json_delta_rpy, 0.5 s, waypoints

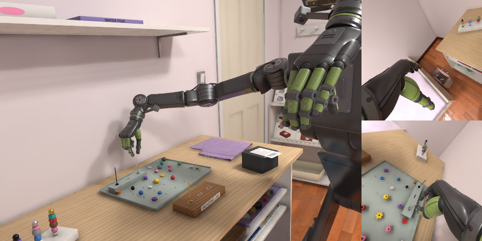R 514 -581 127, -4 10 -99, 92 39 0, 7, tips 15 31 125, 15 63 126, 7 43 74, -10 40 66, -21 39 59. L 509 227 403, 0 0 -100, -100 0 0, 96, tips 15 12 123, 21 -106 124, 4 -106 125, -13 -107 122, -28 -104 102. Base. Camera 933 502 511, -51 -83 -22, -84 53 -7

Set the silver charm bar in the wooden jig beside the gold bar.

{"right": {"position": {"x": -0.9, "y": 0.4, "z": -49.5}, "rotation": {"roll": -0.4, "pitch": 0.0, "yaw": -2.3}, "index": {"index_x": -0.1, "index_y": -0.1, "index_z": 0.0}, "middle": {"middle_x": 0.0, "middle_y": 0.0, "middle_z": 0.1}, "ring": {"ring_x": 0.0, "ring_y": 0.0, "ring_z": 0.1}, "little": {"little_x": -0.4, "little_y": 0.1, "little_z": -0.6}}, "left": {"position": {"x": 0.1, "y": 0.1, "z": 0.0}, "rotation": {"roll": -0.1, "pitch": -0.1, "yaw": 0.0}}}
